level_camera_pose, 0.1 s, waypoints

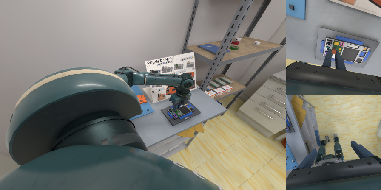R 322 194 -36, 0 100 0, 53 0 -85, 110. L 211 501 417, 0 100 0, 91 0 42, 13. Base. Head 58 43. Camera 563, 0 68 73, 100 0 0
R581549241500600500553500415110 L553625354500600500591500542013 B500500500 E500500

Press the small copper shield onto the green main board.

R580548241 L554627355500600500591500542000 E498500
